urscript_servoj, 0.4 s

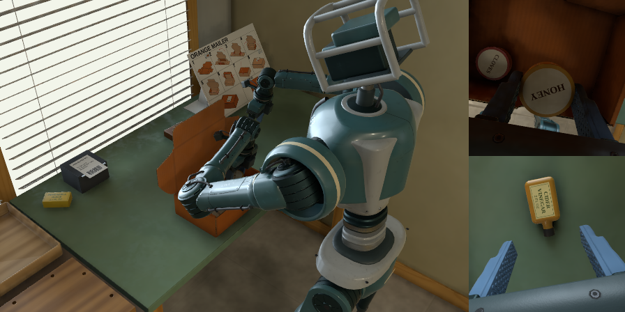R joints 56 44 -60 71 63 -74 14, 582 -334 112, 23 3 -97, 15 -99 1, 72. L joints 58 9 -78 95 46 -95 78, 430 -31 127, 22 0 -97, 0 -100 0, 55. Torso joints 486. Base. Camera -379 972 1165, 50 -62 -60, -78 -63 0
servoj([0.9780, 0.7701, -1.0459, 1.2453, 1.0921, -1.2961, 0.2375]) # right
rq_move(87) # right
servoj([1.0038, 0.1623, -1.3565, 1.6535, 0.7946, -1.6656, 1.3620]) # left
rq_move(129) # left
set_torso([0.486])
set_base([0.000, 0.000, 0.0000])

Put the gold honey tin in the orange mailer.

servoj([0.9771, 0.7701, -1.0460, 1.2452, 1.0918, -1.2951, 0.2376]) # right
servoj([0.9221, 0.1580, -1.4494, 1.5518, 0.7105, -1.5144, 1.3615]) # left
rq_move(163) # left
